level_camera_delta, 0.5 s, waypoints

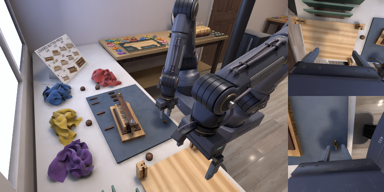R 128 622 690, 0 100 0, 86 0 51, 35. L 150 421 291, 0 100 0, -48 0 88, 110. Base. Camera 1486, 1 58 81, 100 -2 0

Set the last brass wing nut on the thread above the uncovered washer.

R499538499500498500500 L500500500 B500500500
